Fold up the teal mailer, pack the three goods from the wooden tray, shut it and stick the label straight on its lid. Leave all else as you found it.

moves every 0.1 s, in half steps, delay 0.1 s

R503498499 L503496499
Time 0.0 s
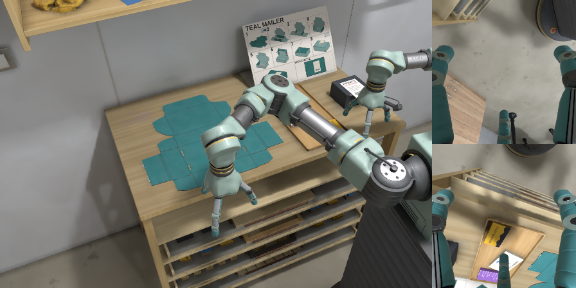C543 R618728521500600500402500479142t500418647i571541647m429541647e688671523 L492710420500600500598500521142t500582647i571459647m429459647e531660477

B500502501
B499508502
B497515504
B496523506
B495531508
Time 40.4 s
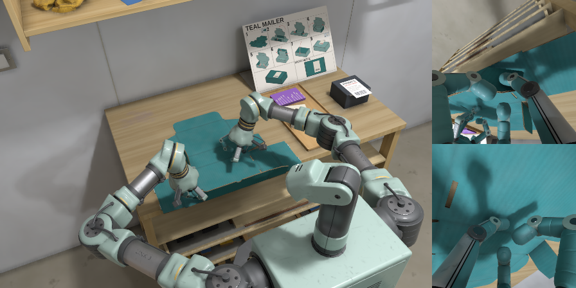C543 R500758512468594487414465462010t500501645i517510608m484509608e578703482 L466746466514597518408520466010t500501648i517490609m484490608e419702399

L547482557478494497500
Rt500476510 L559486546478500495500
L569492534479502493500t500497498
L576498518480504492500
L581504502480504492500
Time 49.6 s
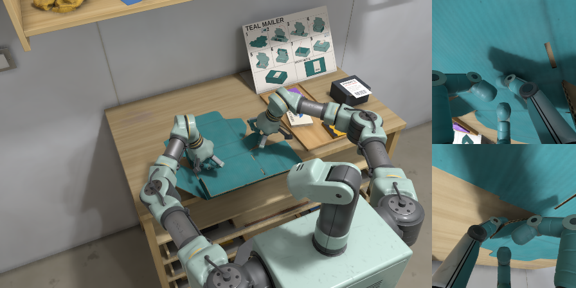C543 R526755536472593523409482462010t500499647i517510608m484509608e601701483 L481759505532594514413535464012t500495644i516490608m484490608e449707427

R450452480487498502500t500501500 Lt500527511
R440462477485498500500 Lt500528512
R435478473485498500500t500503499
R433490473485496500500 Lt500528512
R435508473487496502500t500503498 Lt500529511
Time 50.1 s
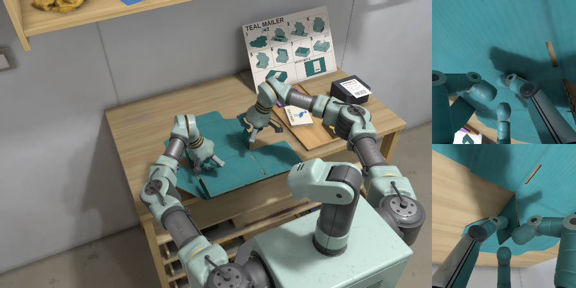C543 R514747532471595513410477462010t500499648i517510608m484509608e588695483 L481758505532594514413535464011t500497645i516490608m484490608e449707427

R437520474487496502500
R446532477487496502500 Lt500530511
R454540479487498500500t500502499 Lt500531512
R465544485
R474544488496500501500 Lt500532512
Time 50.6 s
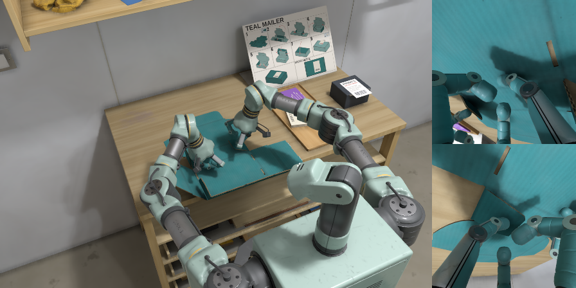C543 R504753527470595504411473463011t500502646i517510608m484509608e577698482 L481758505532594514413535464011t500497645i516490608m484490608e449707427

R483534493 Lt500532511
R493512496t500499500
R502468494499500502500t500497502 Lt500533511
R510426488497498503500t500496503 Lt500533511
R532402472498498506500t500496502
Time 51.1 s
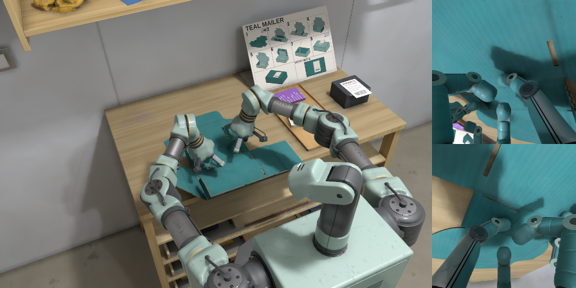C543 R503753526469595502412472463010t500501646i517510608m484509608e577698482 L481758505532594514414535464010t500498646i516490608m484490608e449707427

R555404450501496504500t500498501 Lt500534511
R577430428501494503500
R590456413504492501500t500501500 Lt500533511
R595474404504490501500
R596482400504490501500 Lt500531510
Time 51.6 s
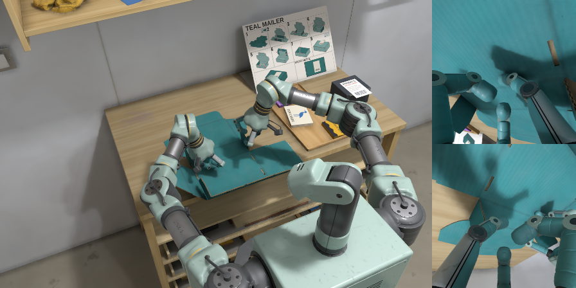C543 R517739513466594503414470459010t500500647i517510608m484509608e600692483 L482758505532594514414535464010t500499646i516490608m484490608e449707427

R597490398504490501500
R596494396504490499500
R592500393504490499500 Lt500530511
R590508392504490499500
R585524397504490499500
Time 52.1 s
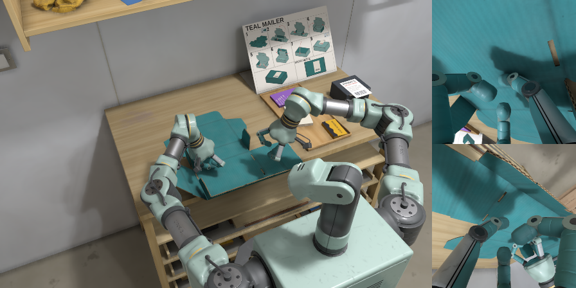C543 R536738493465594504417472452010t500500647i517510608m484509608e624694478 L482758505532594514413535464010t500499645i516490608m484490608e449707427

R577544407504490499500
R553576437
R528598465
R508582488
R501550496
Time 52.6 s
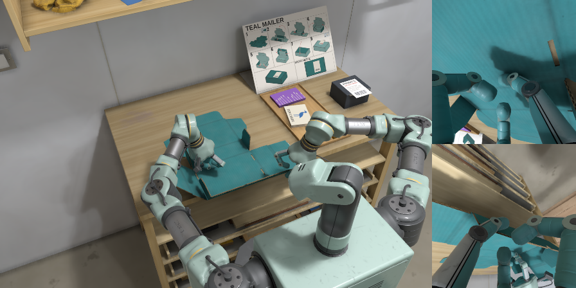C543 R546752481465594505419473448010t500500647i517510608m484509608e636702473 L482758505532594514413535464010t500499645i516490608m484490608e449707427

R499518497500498500500
hold
R499500497
hold
hold
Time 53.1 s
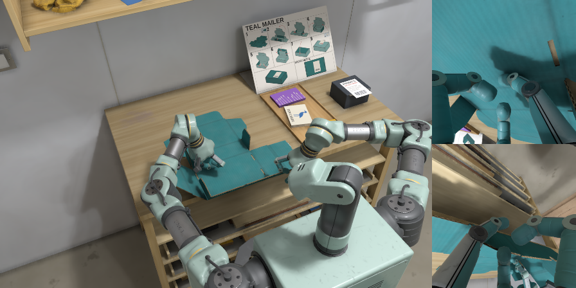C543 R546755481465594504420472447010t500500647i517510608m484509608e636703473 L482758505532594514413535464010t500499645i516490608m484490608e449707427

hold
R496498501m500500501
hold
hold
Lt500529512
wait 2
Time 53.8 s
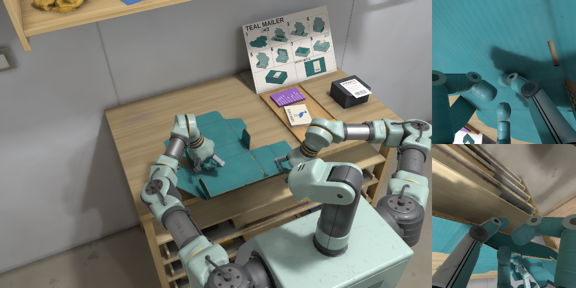C543 R546754481465594504420472447010t500500647i517510608m484509608e636703473 L481758505532594514413535464011t500498646i516490608m484490608e449707427

Rm499500500
R498500499
R500496508 Lt500530510
R503486524 Lt500529510
R502476540499502497500
R495468551499504496500m501500500 Lt500530510
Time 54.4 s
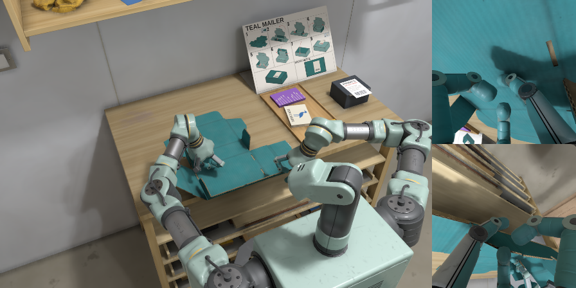C543 R546754483465594504420472447010t500500647i517510608m483509608e636702473 L481758505532594514413535464011t500497646i516490608m484490608e449707427

R481464553497510491500 Lt500531511
R467460551495516484500 Lt500533511
R453462542490520478500 Lt500532511
R442464532489520476500
R435468519486516479500t500501499 Lt500531510
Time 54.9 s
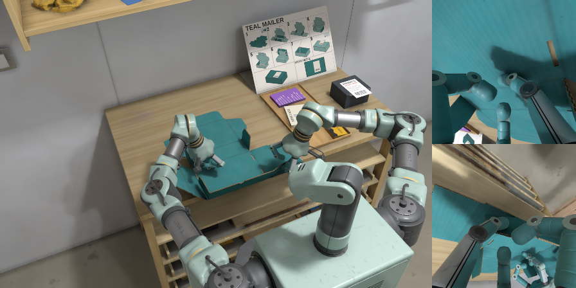C543 R542747493474597503413478455010t500499648i517510608m484509608e623696479 L482758505532594514413535464010t500498646i516490608m484490608e449707427

R428472509485508483500
R426478496481502488500t500502498 Lt500530511
R426486481480498490500t500503498
R429496465480496492500
R435506452480496492500t500503498
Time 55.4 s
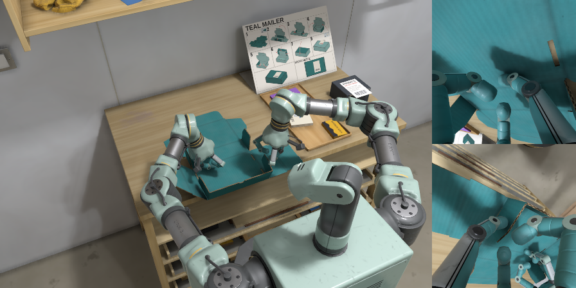C543 R529743493485598492409483462011t500498647i517510608m484509608e604692483 L482758505532594514413535464010t500499645i516490608m484490608e449707427

R447516441480496492500
R462528434480496492500t500503498
R476530442483496493500
R487522462
R496502492498500499500t500501500
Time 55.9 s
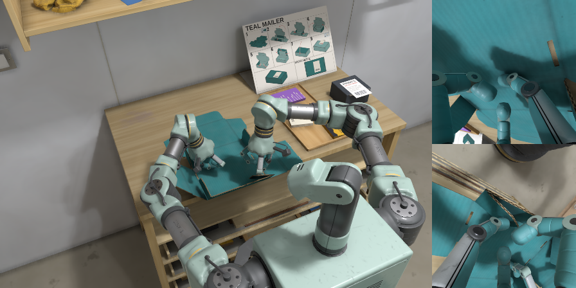C543 R521747483490597480409483461010t500501645i517510608m484509608e595694483 L482758505532594514413535464010t500499645i516490608m484490608e449707427

R505482525508502502500
R519470548515504507500t500500501
R535468561520504508500t500499501
R550460560520504510500t500498501 Lt500531511
R564440551519506512500
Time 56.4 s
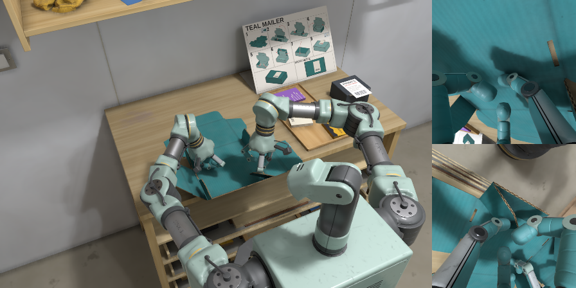C543 R524744489487598486409483461011t500502646i517510608m484509608e601692483 L482758505532594514413535464010t500499645i516490608m484490608e449707427

R579438542514510515500
R598458541508516521500
R613488542502520526500
R623510543499522531500e649536452
R623526543499522531500e644544442 Le506508502
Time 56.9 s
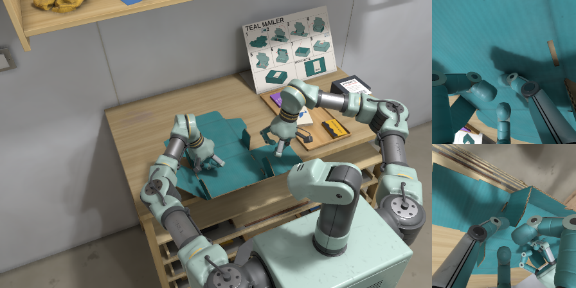C543 R541736498473596494409473468010t500500646i517510608m484509608e625692478 L482758505532594514413535464010t500499645i516490608m484490608e449707427

R621538542499522531500
R615548542497520529500
R613560542497520529500
R596574536499518525500
R571594527498514518500
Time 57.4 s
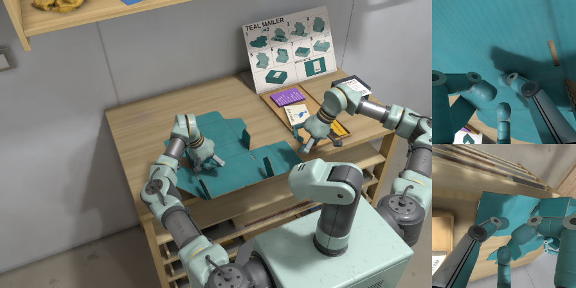C543 R564745507453588498413454482010t500500646i517510608m484509608e649702465 L482758505532594514413535464010t500499645i516490608m484490608e449707427

R543588516501508511500
R521560507500504506500
R508528502
Lt500531512
hold
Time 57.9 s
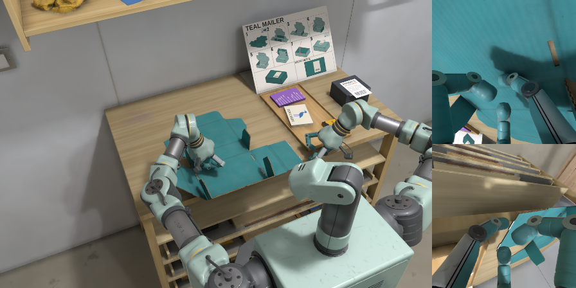C543 R572758510447585500416447486010t500500646i517510608m484509608e653707461 L482758505532594514413535464010t500499645i516490608m484490608e449707427

hold
hold
R489518494
R478534491 Lt500533511
R459534483
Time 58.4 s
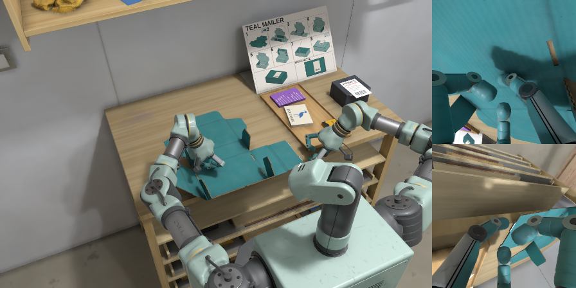C543 R571761510447585500416447486010t500500646i517510608m484509608e653708461 L481758505532594515414535464010t500498646i516490608m484490608e449707427

R446516479501500498500 Lt500531510
R452488487505496491500
R463464499509492484500 Lt500532510
R467434511511488478500
R466412516512486476500
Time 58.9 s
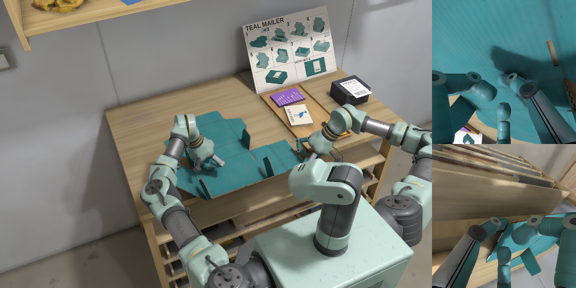C543 R563759508452588501413453482010t500500646i517510608m484509608e647707466 L481758505532594514413535464010t500498645i516490608m484490608e449707427

R453396517514486475500 Lt500530510
R439392512514486475500
R426396508514486475500
R415406503514484475500t500501500
R404418497514484475500e387424546 Lt500529511
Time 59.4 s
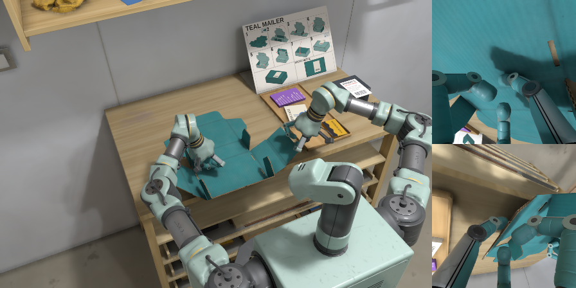C543 R552739511467594506410470469010t500499647i517510608m484509608e632695475 L482758505532594514413535464010t500499645i516490608m484490608e449707427

R395430494512486474500
R386444489510490482500t500502499 Lt500528511
R379458485
R378478474t500503499
R381492465
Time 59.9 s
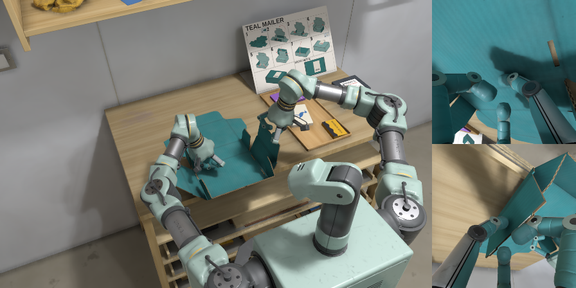C543 R530729509477597509409483462011t500498648i517511608m484509608e609684482 L482758505532594514413535464010t500499644i516490608m484490608e449707427

R392510462t500504498
R406522464i499498500
R434522475500500500500t500505497
R466514487t500506497
R506494502t500505497i500498500 Lt500527512
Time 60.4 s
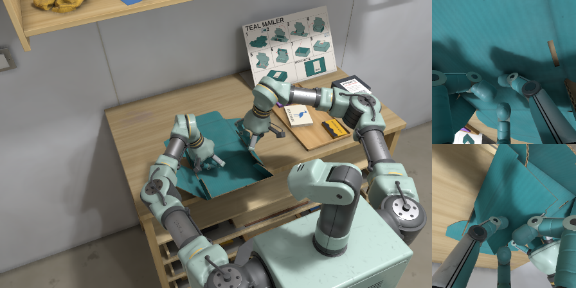C543 R514731503478597510409483462009t500500647i516510608m484509608e594684483 L482758505532594514413535464010t500499644i516490608m484490608e449707427

R538476514
R556466522 Lt500528512
R565458527t500501499 Lt500530512
R568438532i500501500 Lt500531511
R562420536t500499500 L496518492
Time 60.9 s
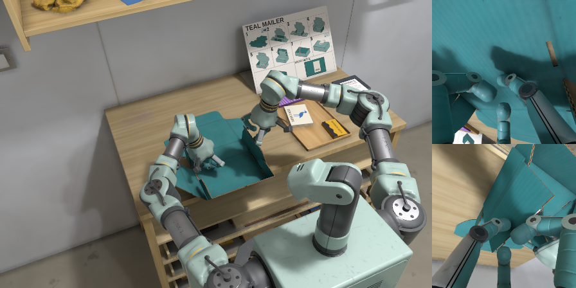C543 R524725507478597510409483462011t500503645i516509608m484509608e603681482 L481758505532594514414535464011t500497646i516490608m484490608e449707427

R536432547502500494500t500499501 L496502492
R507460552506500487500t500498501 L494478492t500532511
R482488557508500482500t500498501 L492452491t500532510
R471498560508500480500t500498501 L496436492t500526508
R468502561508500480500 L523446495503498499500t500518504
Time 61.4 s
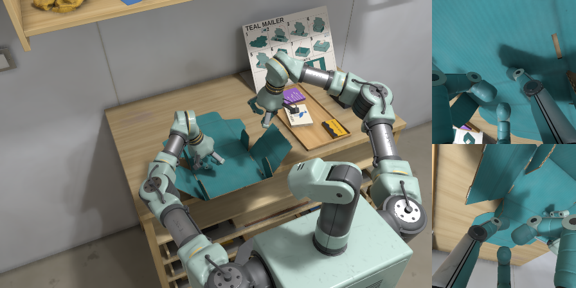C543 R526717519485598512408491461010t500501646i516510608m484509608e597673481 L481753505531594513413534464025t500524656i516490608m484490608e448703427

R471502558510500482500 L558462495508498496500t500497499
R481500540508500488500 L581482496510496495500t500482494
L592494495511496493500t500474491
R498498508 L593498498511496493500t500483494
L589500497511496493500t500488495e528536511
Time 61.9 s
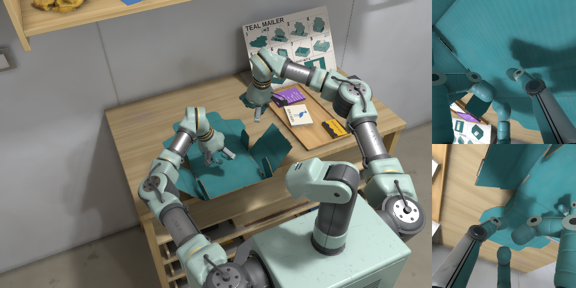C543 R523718527493598516408500461009t500500646i516510608m484509608e586671480 L495749505534592519415539464013t500506649i516490608m484490608e449705428

L566500498
hold
R499498496 L513498498503500499500
hold
hold
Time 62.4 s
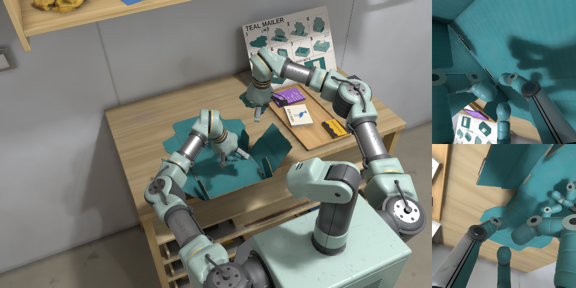C543 R523718527493598516408500461009t500500646i516510608m484509608e586671480 L503749505536591523417542464009t500501647i516490608m484490608e452708429

hold
hold
hold
R501496496 L499496496
R504496495 L498496493
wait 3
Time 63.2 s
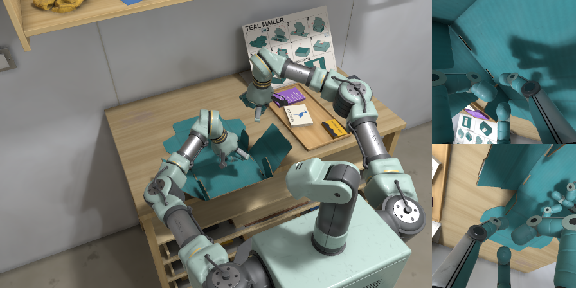C543 R523718527493598516408500461009t500500646i516510608m484509608e587671480 L503749505536591523416542464009t500500647i516490608m484490608e451708429

hold
Rt500497502i501500503m499500503
Rt500479507i507504519m493504519
Rt500452508i527515536m473515536
Rt500433501i546527534m453527534
Rt500441495i544525520m456526520
Rt500464492
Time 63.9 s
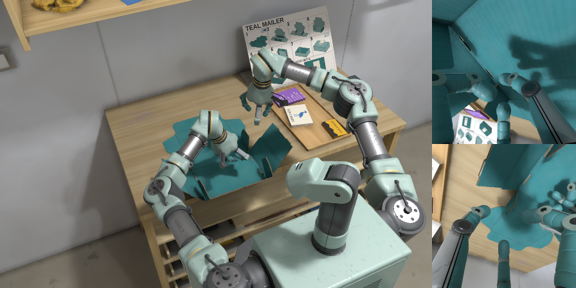C543 R523718527493598516408500461097t500444654i549529647m451528647e587671480 L503749505536591523416542464009t500500647i516490608m484490608e451708428

Rt500483494i511506499m489507499
Ri506503499m494503499
Ri504502499m496502499
R499500496t500508500i495497499m505497499 L499498496
R495506496t500514500i490495500m510494500 L495504494
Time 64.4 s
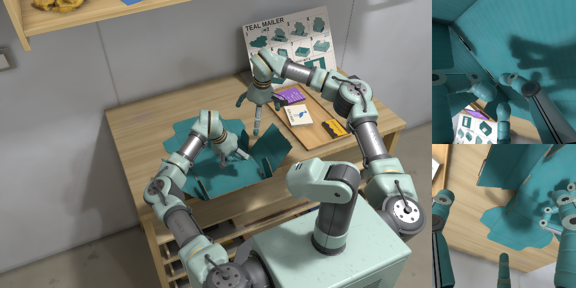C543 R523718527493598516408500461142t500418647i570540647m430541647e587671480 L503749505536591523416542464009t500500647i516490608m484490608e451708428

R492512498i491495499 L494508494
R490516497t500508499i491495499m509495499 L490512491
R490518497t500505499i491495499m509495499 L492518491
R490518497t500504500i490494500m509495500 L494534494
R490518497t500505500i489494500m510494500 L497544495500502500500
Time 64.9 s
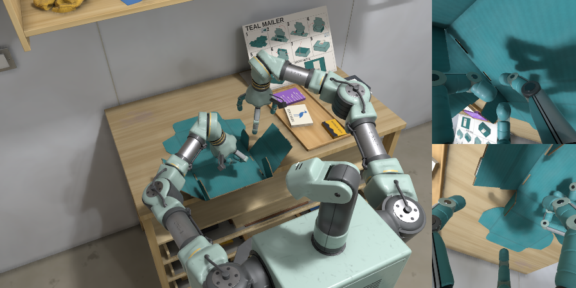C543 R522720527493598516408500461114t500434646i556532646m444532647e586672480 L501751504536591523416542464009t500500647i516490608m484490608e450710428

R490518497t500507500i489494500m511494500 L499546496
R490518497t500508500i490494500m510494500 L501540496
R490518497t500508500i490494500m510494500 L501536496
R492518498t500508500i490494500m510494500 L501530496
R492520500t500508500i490494500m510494500 L501526496
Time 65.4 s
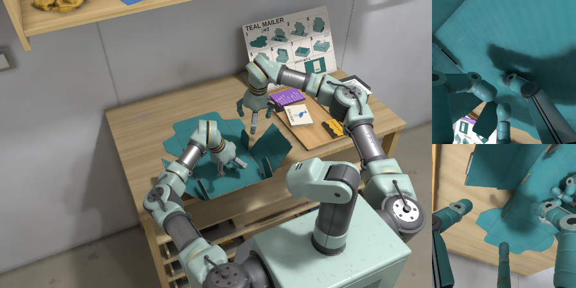C543 R519725527493598517408500461082t500445646i539523647m460523647e584675481 L501759503536590523416542465013t500495643i516490608m484490608e450715426

R492520500t500509500i490494500m511494500 Lt500505504
R493520502t500512500i490494500m511494500 Lt500508505
R494520500t500512500i490494500m511494500 Lt500510507
R494518500t500512500i490494500m511494500
R492518500t500512500i490494500m511494500 Lt500513509
